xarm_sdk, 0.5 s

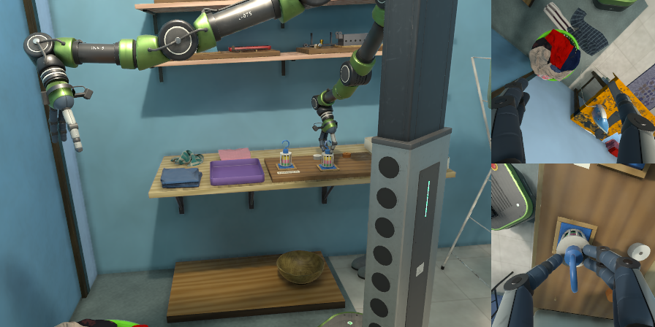R 511 -431 123, 1 0 -100, 95 -31 0, 31, tips 0 -25 145, 12 23 147, -12 23 147. L 404 795 433, 0 0 -100, -100 0 0, 126, tips 0 75 145, 12 -74 147, -12 -74 147. Base. Camera -668 1106 676, 73 -62 -30, -66 -75 -4
right.set_servo_cartesian([511.2, -431.3, 123.2, 179.7, -0.3, 71.9])
right.set_gripper_position(207)
right.move_thumb(0.0, -24.7, 145.3)
right.move_index(11.5, 23.1, 146.7)
right.move_middle(-11.5, 23.2, 146.7)
left.set_servo_cartesian([403.6, 794.6, 433.1, -180.0, 0.1, -90.0])
left.set_gripper_position(850)
left.move_thumb(0.0, 75.2, 145.4)
left.move_index(11.5, -74.1, 146.5)
left.move_middle(-11.5, -74.1, 146.5)
base.move(0.0, 0.0, 0.0)

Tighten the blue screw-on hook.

right.set_servo_cartesian([510.6, -432.2, 123.0, 180.0, 0.0, 134.8])
right.set_gripper_position(143)
right.move_thumb(0.0, -19.7, 145.3)
right.move_index(11.5, 18.0, 146.7)
right.move_middle(-11.5, 18.1, 146.7)
left.set_servo_cartesian([403.2, 794.5, 433.3, -180.0, 0.1, -90.0])
base.move(0.0, -0.2, 0.0)
